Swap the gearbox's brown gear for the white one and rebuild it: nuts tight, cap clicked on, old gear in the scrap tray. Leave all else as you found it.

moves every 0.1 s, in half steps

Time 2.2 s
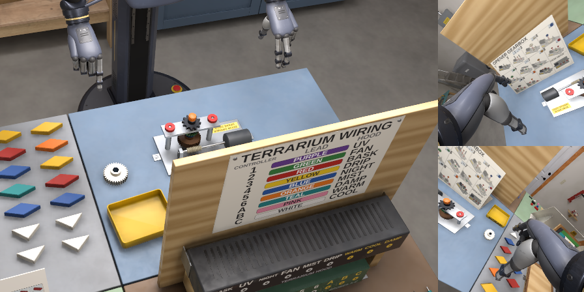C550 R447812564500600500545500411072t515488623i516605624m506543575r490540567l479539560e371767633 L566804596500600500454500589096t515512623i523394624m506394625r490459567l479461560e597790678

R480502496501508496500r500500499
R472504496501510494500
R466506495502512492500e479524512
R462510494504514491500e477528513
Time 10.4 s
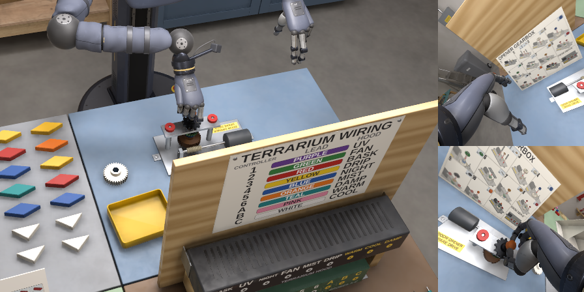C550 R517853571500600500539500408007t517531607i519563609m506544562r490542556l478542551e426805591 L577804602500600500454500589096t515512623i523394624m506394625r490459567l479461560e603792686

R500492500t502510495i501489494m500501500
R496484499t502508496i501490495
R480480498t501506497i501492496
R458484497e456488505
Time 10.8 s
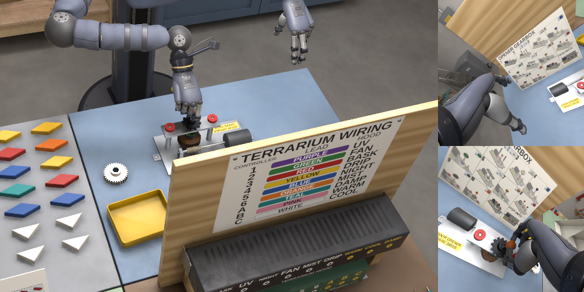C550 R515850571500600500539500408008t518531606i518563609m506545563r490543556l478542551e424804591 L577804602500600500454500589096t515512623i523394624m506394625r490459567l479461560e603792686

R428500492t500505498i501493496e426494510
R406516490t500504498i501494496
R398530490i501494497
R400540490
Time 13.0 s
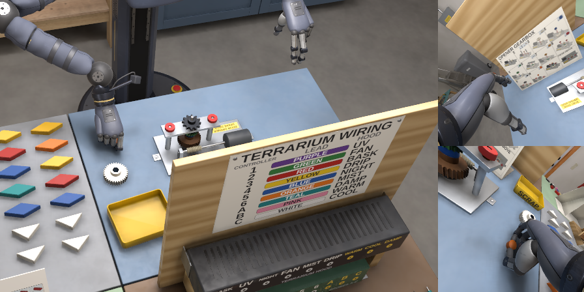C550 R463888566500600500539500408009t518530606i518563608m506545563r490543556l478542551e379815610 L577804602500600500454500589096t515512623i523394624m506394625r490459567l479461560e603792686

Rt500496500i500503500
Rt500495500i500504500
Rt499495500i499506500m500499505r500499504l500498504
Rm500498507r500499503l500499503
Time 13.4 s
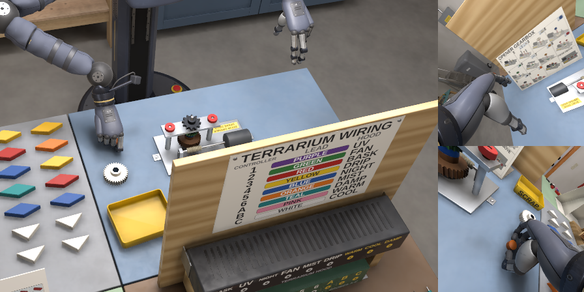C550 R463888565500600500539500408016t518525606i518567608m506545563r490543556l478542551e379815610 L577804602500600500454500589096t515512623i523394624m506394625r490459567l479461560e603792686

Rm500498507r500498507l501498506
Rm500500506r500499504l501500503
R500496500m500500505l500500503
R500476500r500500502l500500502
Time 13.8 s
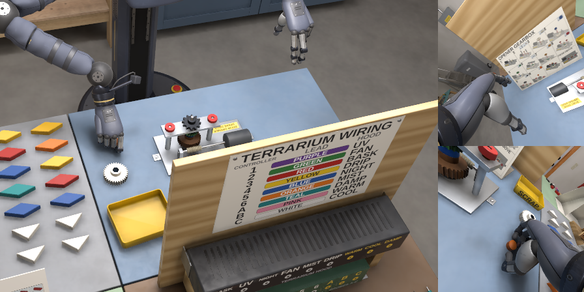C550 R463888565500600500539500408019t517523606i517571608m506543572r490541562l478540557e378815610 L577804602500600500454500589096t515512623i523394624m506394625r490459567l479461560e603792686

R500452500
R500438500r500500502
R500438502r500500502l501500501
R500460500
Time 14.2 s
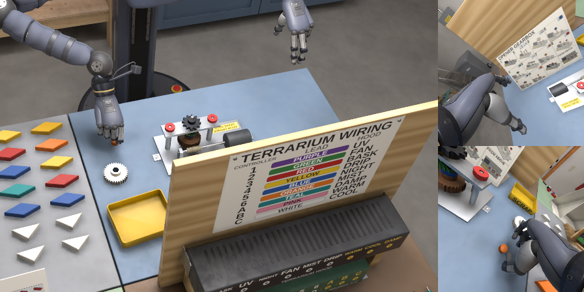C550 R463876566500600500539500408019t517523606i517571608m506543574r490541565l478540558e376812612 L577804602500600500454500589096t515512623i523394624m506394625r490459567l479461560e603792686

R500486500500498500500
Rl500499501
hold
hold
Rt500498504i500503505m500500504
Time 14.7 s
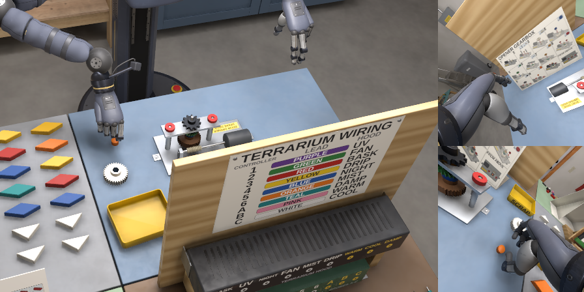C550 R463874565500600500540500408019t517523606i517571608m506543574r490540566l478539560e376811612 L577804602500600500454500589096t515512623i523394624m506394625r490459567l479461560e603792686

Rt501489513i501514514m499505522
Rt502477517i503526516m499527543
Rt498469512i504528510m500552545
Rt498476504i505516503m501556527
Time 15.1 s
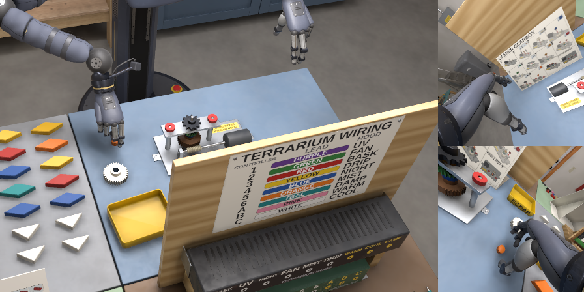C550 R463874565500600500540500408053t518507622i518593624m505556609r490540566l478539560e376811612 L577804602500600500454500589096t515512623i523394624m506394625r490459567l479461560e603792686

Rt497488499i505508499m501536507
Rt499496499m501517500
hold
hold
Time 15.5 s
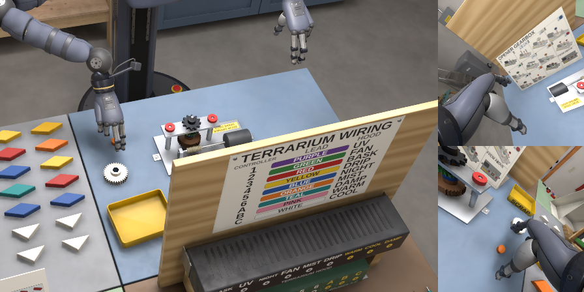C550 R463874565500600500540500408096t515488623i524605624m506604625r490540566l478539560e376811612 L577804602500600500454500589096t515512623i523394624m506394625r490459567l479461560e603792686

hold
hold
R510476500t500504501i500493501m500496500
R524452501t500511501i500485501m500488500e516480485
R548438506t500513501i500486501e535478471
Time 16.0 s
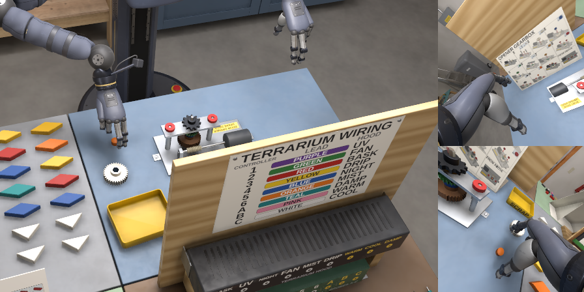C550 R465869566500600500540500408092t515492624i524598625m506601626r490540566l478539560e378810610 L577804602500600500454500589096t515512623i523394624m506394625r490459567l479461560e603792686

R568436509t500513500i500488500m500489500
R582440510t500512500i500488500m500488500
R587446507t500513500i500489500m500488500
R590454508t500513500i500488500m500488500
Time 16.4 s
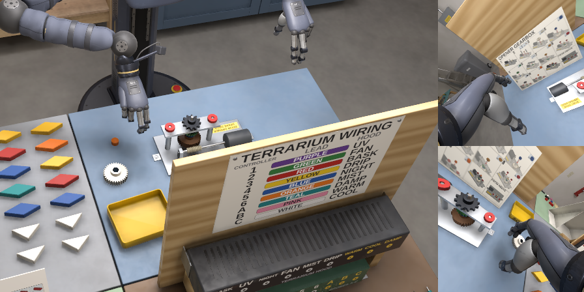C550 R481856567500600500540500408060t515509624i524581626m506586626r490540566l478539560e391806601 L577804602500600500454500589096t515512623i523394624m506394625r490459567l479461560e603792686

R592460510500502500500t500511500i500488500m500488500
R594462510t500510500i500494500m500488500e592480465
R594466510t500503500i500496500m500494500e594474472
R592474510t500502500m500496500
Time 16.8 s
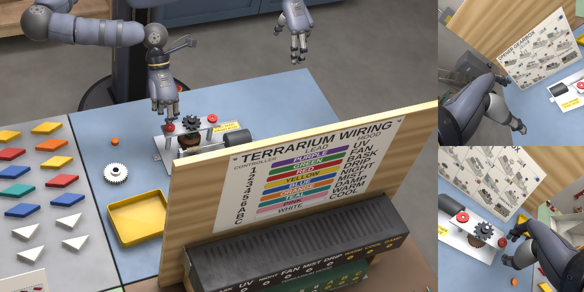C550 R502848569500600500539500408036t515521624i524571626m506572626r490540566l478539560e411802593 L577804602500600500454500589096t515512623i523394624m506394625r490459567l479461560e603792686

R586486511t500499500
R568500509t500504499i500497499m500496499l501501499
R546512504t500503500i500499500m500499500l501500500
R522520501t500504499i500498499m500498499
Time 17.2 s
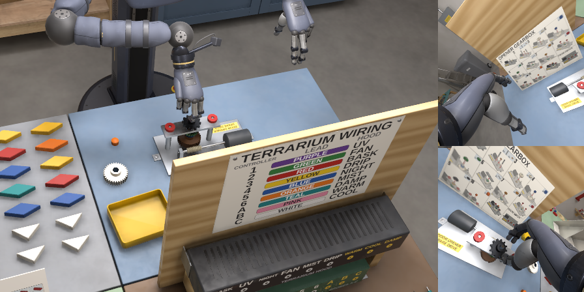C550 R517848571500600500539500408031t515523624i524569625m506569625r490540566l479539559e426802591 L577804602500600500454500589096t515512623i523394624m506394625r490459567l479461560e603792686

R506524501t500501500i500501500m500501500
R500526502
R498524500
R498524500
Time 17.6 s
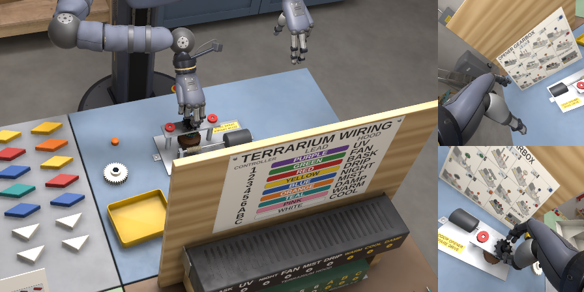C550 R518853571500600500539500408030t515524624i524570625m506570625r490541566l479539560e426804591 L577804602500600500454500589096t515512623i523394624m506394625r490459567l479461560e603792686

R500522500
R500512500
R500504500
hold
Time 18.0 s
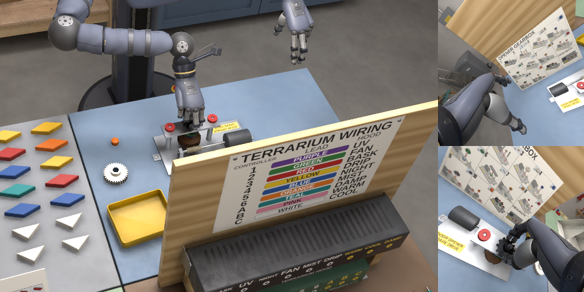C550 R518856571500600500539500408031t515524624i524570625m506570625r490541566l479539560e426806591 L577804602500600500454500589096t515512623i523394624m506394625r490459567l479461560e603792686

hold
Rt500503500i500497500m500496500
Rt500504500i500496500
Rm500495500
Rt499503500i500496500m500495500
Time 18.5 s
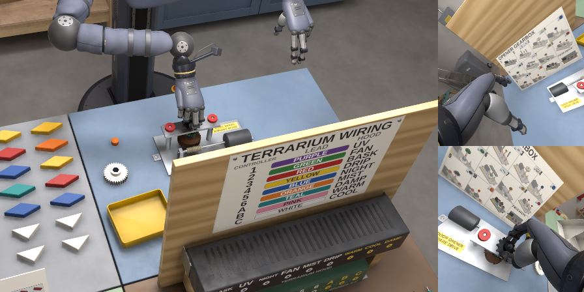C550 R518856571500600500539500408024t516527624i524566625m506566625r490541566l479539560e426806591 L577804602500600500454500589096t515512623i523394624m506394625r490459567l479461560e603792686

Rt499503500i500496500m500495500
Ri500496500m500495500
Rt500498500i500496500m500495500
Ri500496500m500501500
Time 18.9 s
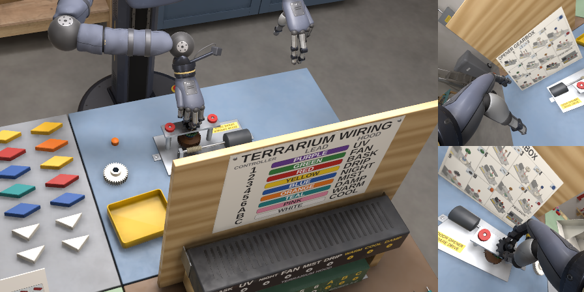C550 R518856571500600500539500408018t515527624i524561625m506561626r490541566l479539560e426806591 L577804602500600500454500589096t515512623i523394624m506394625r490459567l479461560e603792686

Ri500496500m500501499
Ri500495500
Rt500503500i499499500m500497500
Rt501507499i499498499m500495499r500500498l500501498
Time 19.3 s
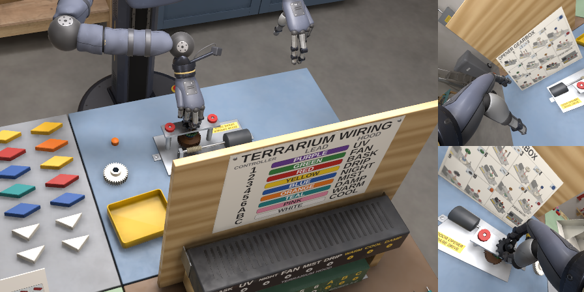C550 R518856571500600500539500408019t515527624i524559626m506561625r490541566l479539560e426806591 L577804602500600500454500589096t515512623i523394624m506394625r490459567l479461560e603792686

R500498502t500506499i499499499m500496499r500500497l500500497
R500486502i500498499e502486500
R500472500t500505499i499497499m500497499r500500497l501500497
R500456500t500506498i499496498m500496498r500500497
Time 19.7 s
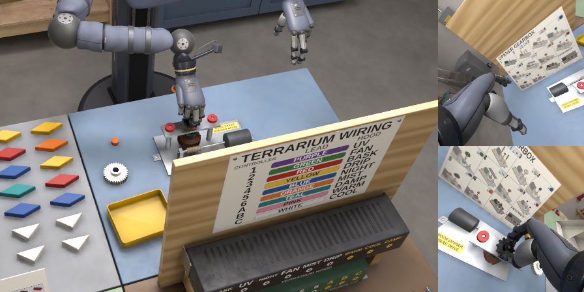C550 R518852571500600500539500408017t515528624i524560625m506560625r490540562l479539556e426804591 L577804602500600500454500589096t515512623i523394624m506394625r490459567l479461560e603792686

R500448502l501501498
R502450511t501507499r500501497l500501498
R505462524t501508498l500500498
R511486543t501510498i500496499m499495498r500501497l500500498
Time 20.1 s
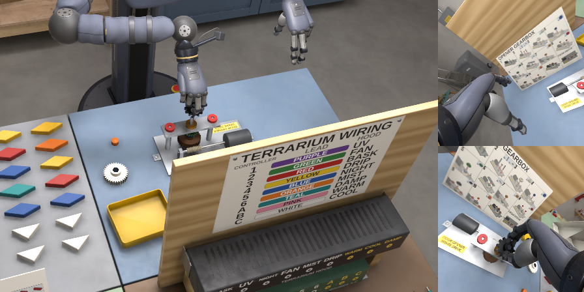C550 R518843574500600500539500408016t515528624i523559625m507560625r490541559l479540553e427800591 L577804602500600500454500589096t515512623i523394624m506394625r490459567l479461560e603792686

R516510565l500501498
R518532578t501510498i499495499m500494498r500501498e533508499
R519546580m500494498e537510500
R518556578r500501499l500501499
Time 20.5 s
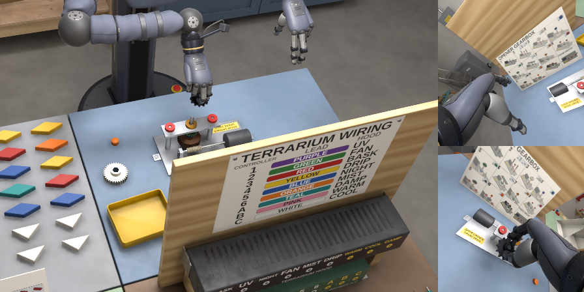C550 R522851591500600500539500408015t515529624i524559625m506560625r490542557l478541552e433801591 L577804602500600500454500589096t515512623i523394624m506394625r490459567l479461560e603792686

R517562573
R518566569
R514572567
R514572558t500511497r500501499
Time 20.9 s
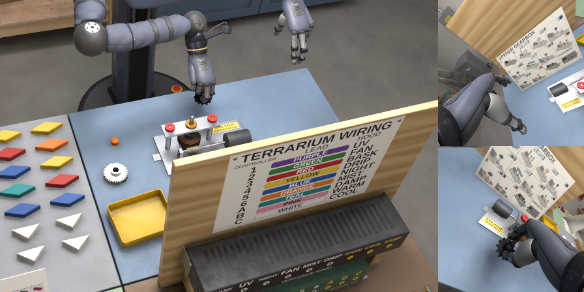C550 R525864604500600500539500408015t515529624i523559625m506559625r490542556l478542551e443809592 L577804602500600500454500589096t515512623i523394624m506394625r490459567l479461560e603792686

R512572548e535536508
R507562532
R502550517
R500538508
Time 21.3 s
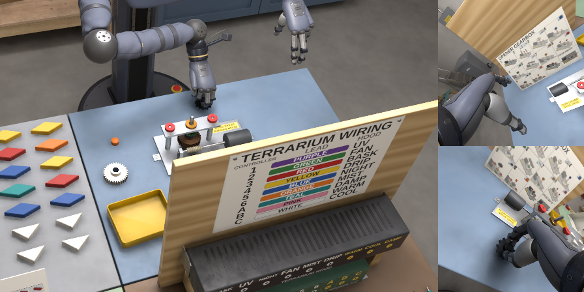C550 R527879612500600500539500408015t515529624i523559625m506560625r490543556l478542551e449817593 L577804602500600500454500589096t515512623i523394624m506394625r490459567l479461560e603792686

R500528502
R500516500
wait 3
Rt500508498i500497499m500495498
Rt500503500i500499500m500498500
Rt500499500i500501500m500501500
Rt500498500i500502500m500502500
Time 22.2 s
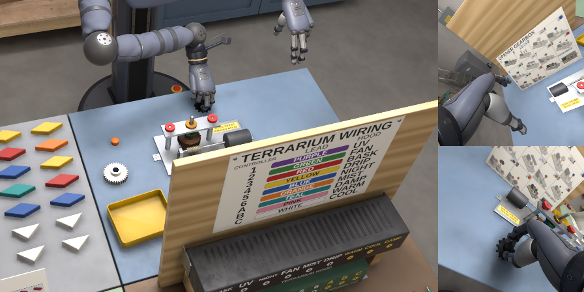C550 R527882612500600500539500408017t514528625i524559625m506560625r490543556l478542551e449819594 L577804602500600500454500589096t515512623i523394624m506394625r490459567l479461560e603792686

Rt500497500i500504500m500504500
Rt500496500i500505500m500504500
Rt500489500i500513500m500512500r500498504l500498504
Rt501488500l500499503
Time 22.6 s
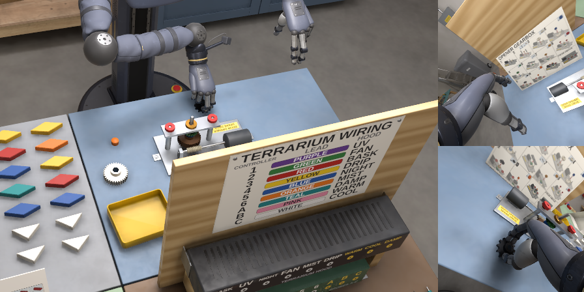C550 R527882612500600500539500408033t514521624i524569625m506569625r490542558l478541553e449819594 L577804602500600500454500589096t515512623i523394624m506394625r490459567l479461560e603792686

Rt501489500r500498507l501498506
Rt501500500m500504500r500500504l501500503
R500496500t500504500r500500504l500500503
R500480500l500500502
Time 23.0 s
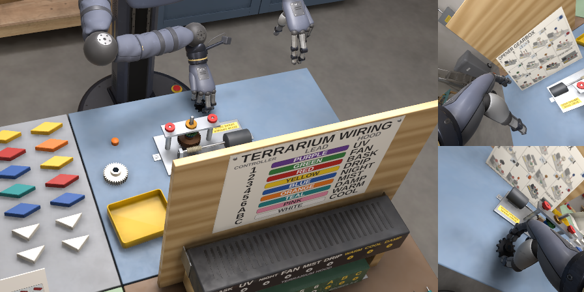C550 R527882612500600500539500408042t515517624i524574625m506575625r490541563l479540557e449819594 L577804602500600500454500589096t515512623i523394624m506394625r490459567l479461560e603792686

R496460499r500500502
R482448496500508500500m500499500r500500502
R468440489500516500500l500500501e479464491
R457434474500524500500r500499501e471460492
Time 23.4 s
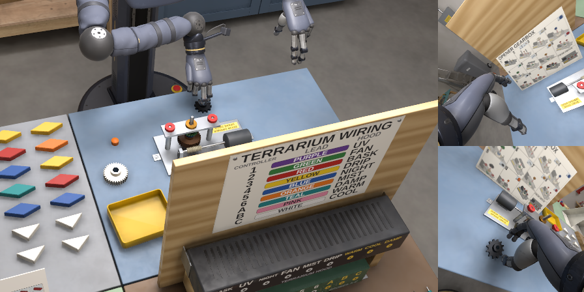C550 R523869610500600500531500405040t515519624i524574625m506574625r490541566l478540559e446814592 L577804602500600500454500589096t515512623i523394624m506394625r490459567l479461560e603792686

R456426458500528502500e465462492
R472428441500528502500e471460494
R494436427500528500500l501499501e486464499
R522446419500528500500e512470503
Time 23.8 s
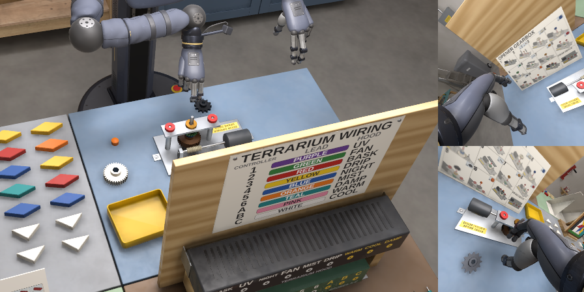C550 R518856599500600500513500401040t515519624i524574625m506574625r490540566l478539559e440806591 L577804602500600500454500589096t515512623i523394624m506394625r490459567l479461560e603792686

R541460417500528500500 Le500498500
R556478422500528500500
R558494431500526500500
R548518451500520502500
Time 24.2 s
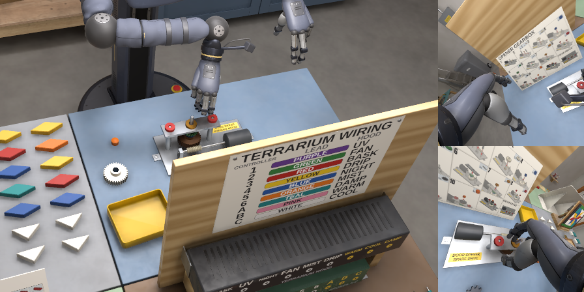C550 R530851580500600501490501400040t515519624i524574625m506574625r490540566l479539560e450802593 L577804602500600500454500589096t515512623i523394624m506394625r490459567l479461560e603792686

R534530468498516500500
R515540487
R503542497
R500528500
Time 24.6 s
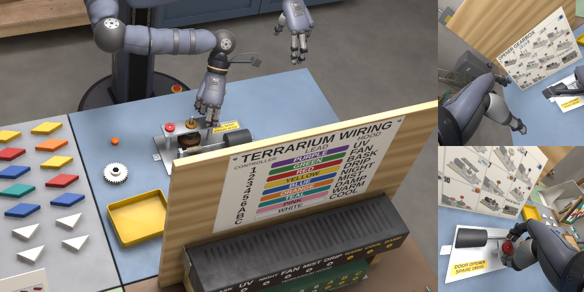C550 R533859577500600500485500401040t515519624i524574625m506574625r490540566l479539560e456807594 L577804602500600500454500589096t515512623i523394624m506394625r490459567l479461560e603792686

hold
hold
hold
R516500483
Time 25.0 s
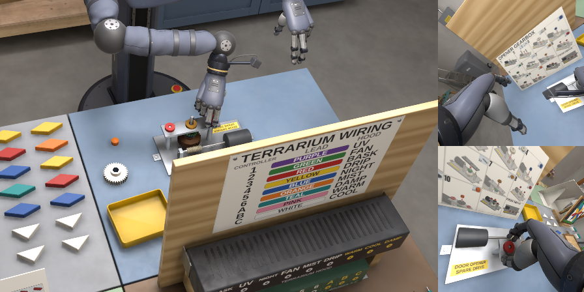C550 R533860577500600500485500401040t515519624i524574625m506574625r490540566l479539560e456808595 L577804602500600500454500589096t515512623i523394624m506394625r490459567l479461560e603792686

R526500467
R484502480
R437500496
R444500473t497502500
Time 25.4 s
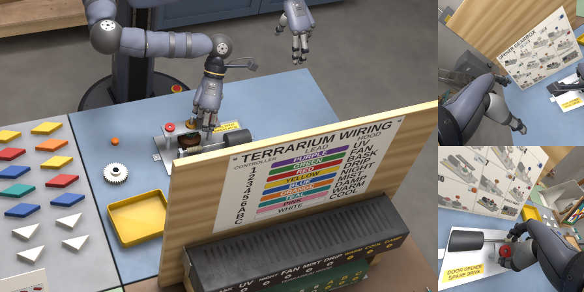C550 R529860574500600500486500401047t518512625i524574625m506574625r490540566l479539560e453808594 L578804602500600500454500589096t515512623i523394624m506394625r490459567l479461560e603792686

R482500443t494507499e489492495
R525502450t498511499
R551500481t504512499
R548500523t506507500
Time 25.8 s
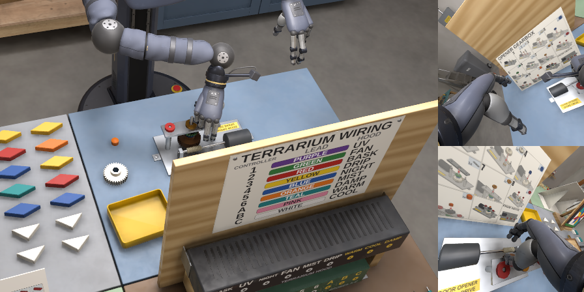C550 R534860566500600500485500401034t512525623i524574625m506574625r490540566l479539560e455807594 L577804601500600500454500589096t515512623i523394624m506394625r490459567l479461560e603792686

R527500553t506500501
R492500556t503496501
R462502541t500490502
R450502505t496490502
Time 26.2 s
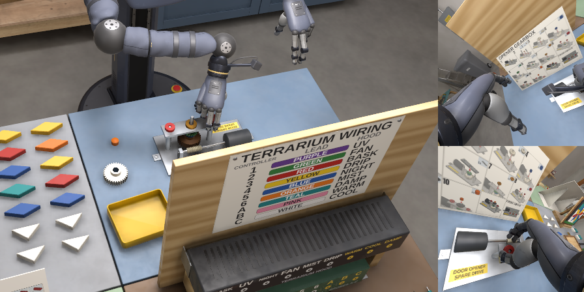C550 R532859575501600500486500401038t523521624i524574625m506574625r490540566l479539560e456808594 L577804602500600500454500589096t515512623i523394624m506394625r490459567l479461560e603792686

R451502473t490493501
R476502450t490500500e479490493
R506502444t493508499e508490500
R534500467t499511499
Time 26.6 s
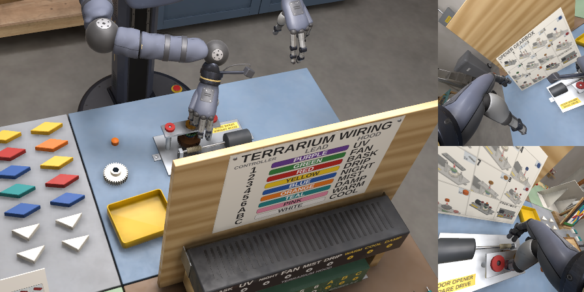C550 R529860566500600500485500401044t507514624i524574625m506574625r490540566l479539560e451807593 L576804602500600500454500589096t515512623i523394624m506394625r490459567l479461560e603792686

R551500499t505510499
R544500534t508505500
R520500558t509498501
R486502556t507491502 L501498504
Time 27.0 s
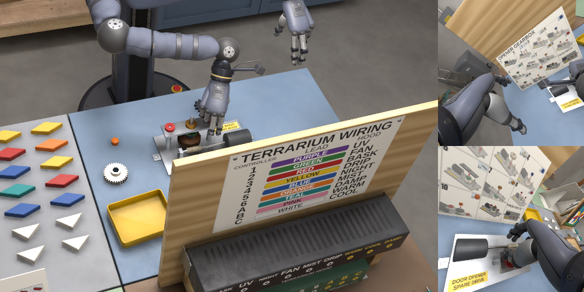C550 R536859572501600500485500401026t520533622i524574625m506574625r490540566l479539560e458807595 L577804602500600500454500589096t515512623i523394624m506394625r490459567l479461560e603792686

R457504536t501485503
R447504497t495485502 L494498501
R455502461t490491501
R485502446t490499500
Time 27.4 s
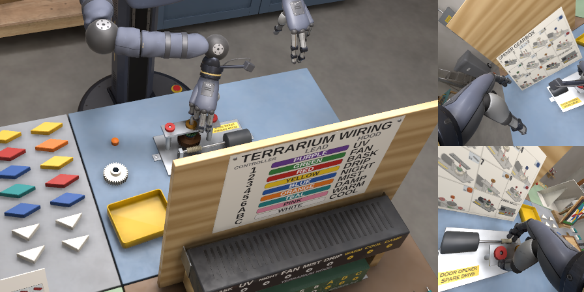C550 R528859571500600500486500401052t515507625i524574625m506574625r490540566l479539560e451808593 L577804602500600500454500589096t515512623i523394624m506394625r490459567l479461560e603792686

R516502448t493508500e518492504
R542500476t501513500 L504502499
R553500510t508513501
R538502543t513507501
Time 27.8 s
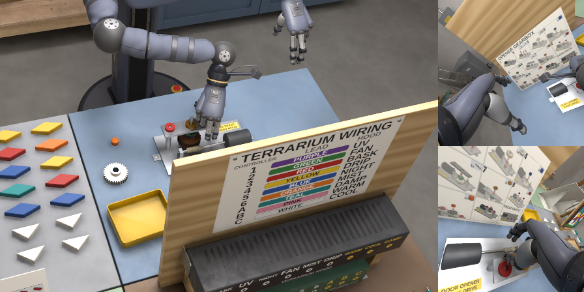C550 R534859567500600500485500401030t508529622i524574625m506574625r490540566l479539560e456807595 L576804602500600500454500589096t515512623i523394624m506394625r490459567l479461560e603792686

R511504562t513497502
R480504553t508488502 L501498504
R453504527t500482503
R448502484t494484502 L494496501
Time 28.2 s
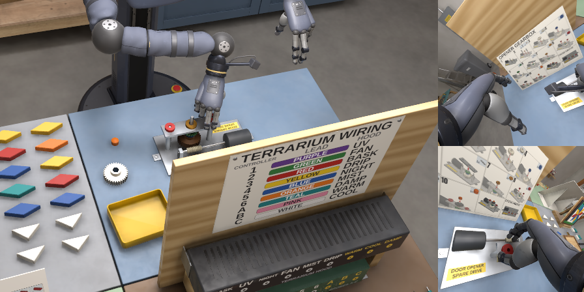C550 R532859575500600500486500401037t526522624i524574625m506574625r490540566l479539560e454808594 L578804603500600500454500589096t515512623i523394624m506394625r490459567l479461560e603792687

R463502455t492492501e469492491
R494502445t491501500 L497500495
R523502452t493511500
R545502481t501519500
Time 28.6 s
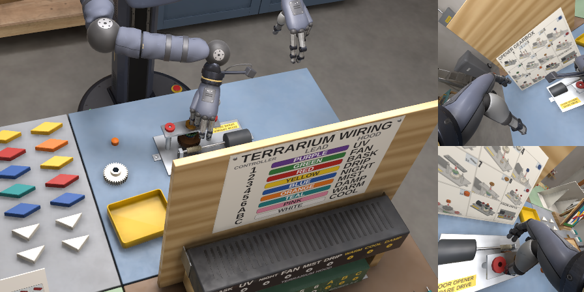C550 R530859566500600500486500401053t500506623i524574625m506574625r490540566l479539560e452807593 L576804602500600500454500589096t515512623i523394624m506394625r490459567l479461560e603792686

R551500517498502500500t511521501 L505504497
R533500546t519514501
R512502560t521502502 L507502504
R482506547t517488503
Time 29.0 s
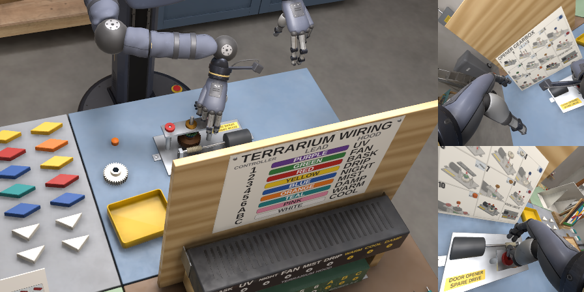C550 R534858571500600499485499401015t514544618i524574625m506574625r490540566l479539560e457807595 L577804601500600500454500589096t515512623i523394624m506394625r490459567l479461560e603792686

R460506522t510476506e462496488
R461504489t504467509e466494488
R479504467t498462508 L496496501
R510508465t495464505
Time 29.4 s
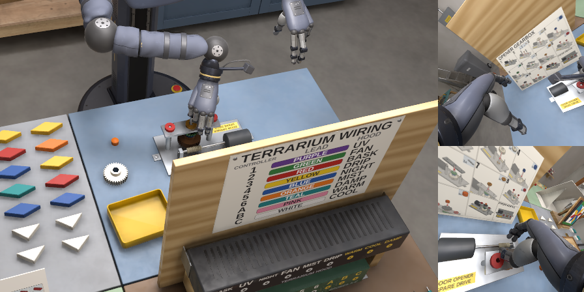C550 R528857567501600499485499401033t526526623i524574625m506574625r490540566l479539560e451806593 L577804602500600500454500589096t515512623i523394624m506394625r490459567l479461560e603792686

R536510477t494469502
R547510508t493476500 L504502501
R544508540t494481500
R515504561t492484500
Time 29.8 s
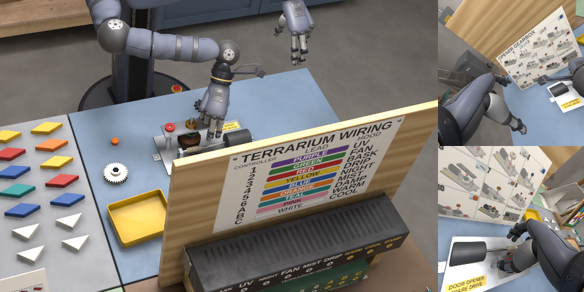C550 R536859570500600500485500401057t517502625i524574625m506574625r490540566l479539560e458807595 L577804602500600500454500589096t515512623i523394624m506394625r490459567l479461560e603792686

R482498555t493499500
R456498523t499515500
R451500489t501518500e454492486
R469500463t501514500
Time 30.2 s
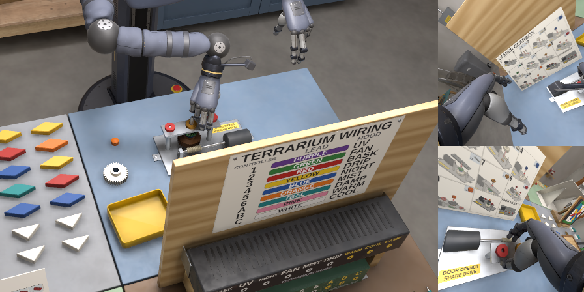C550 R528859573500600500485500401046t514513625i524574625m506574625r490540566l479539560e452807593 L577804602500600500454500589096t515512623i523394624m506394625r490459567l479461560e603792686

R495500450
R522500458t502507499
R544500477t506508499
R550502513t508506500
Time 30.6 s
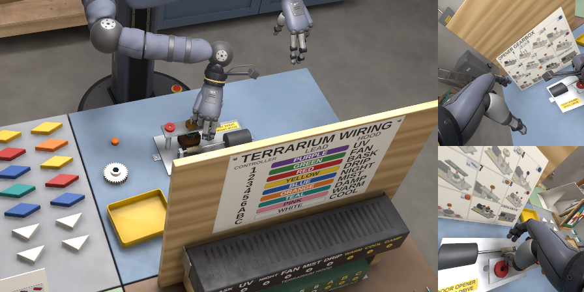C550 R532858565500600500485500401035t512524623i524574625m506574625r490540566l479539560e454807594 L577804602500600500454500589096t515512623i523394624m506394625r490459567l479461560e603792686

R539502545t508500501
R507502563t505495501
R478502561t500493501e485498495
R476498534t498495501
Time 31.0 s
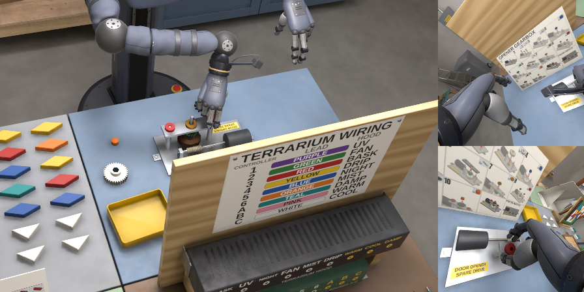C550 R534859576500600499485499401037t519522624i524574625m506574625r490540566l479539560e457807595 L577804602500600500454500589096t515512623i523394624m506394625r490459567l479461560e603792686

Rt497497500
Rt497499500
R504502501
hold
